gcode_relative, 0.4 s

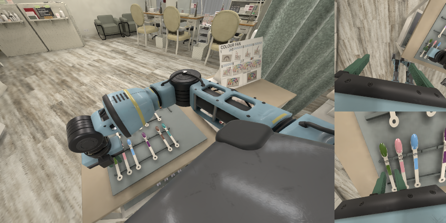R 445 20 32, 0 -2 -100, -14 -99 2, 24. L 423 287 301, 0 0 -100, 0 -100 0, 110. Base. Head -37 47. Camera 198 -48 484, 54 -41 -73, -61 -79 0

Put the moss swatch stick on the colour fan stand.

T1 G91 G1 X0.0 Y-0.2 Z-5.0
